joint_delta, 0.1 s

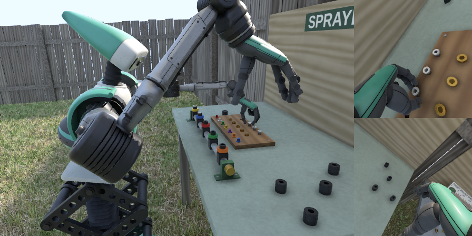R joints 133 80 -75 102 -89 99 -159, 453 -397 356, 1 0 -100, 100 0 1, 96, tips 15 -12 123, 21 106 124, 4 106 125, -13 107 122, -28 104 102. L joints 93 39 -77 47 97 -57 -29, 724 299 44, 1 0 -100, -85 52 -1, 26, tips 16 -25 124, 24 -68 125, 6 -66 125, -10 -40 66, -21 -39 59. Torso joints 179. Base. Camera 217 -891 485, 9 95 -31, 99 -11 -5

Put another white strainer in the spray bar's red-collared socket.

Rt500500500i500500500 L499499500498500500499494t499497500i500504500m500504500r500500499l501500499 B500500500
